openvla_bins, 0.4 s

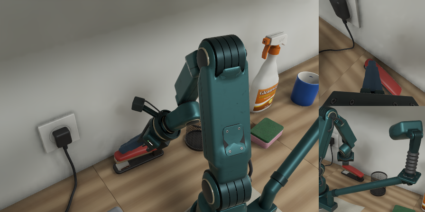R -89 109 765, -66 41 64, 35 -59 73, 0. Camera 641, 1 -78 -63

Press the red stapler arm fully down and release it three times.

125 140 136 128 128 128 0
